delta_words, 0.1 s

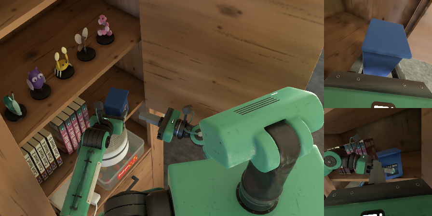R -74 1073 805, -94 -9 34, 34 6 94, 0. L -178 1133 868, 20 44 87, 98 -1 -22, 60. Camera 1178, -1 79 62, 100 1 0

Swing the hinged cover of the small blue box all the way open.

R left 27 down 7 away 25 tipaway 3 cw 2 L up 1 tipaway 0 close 10
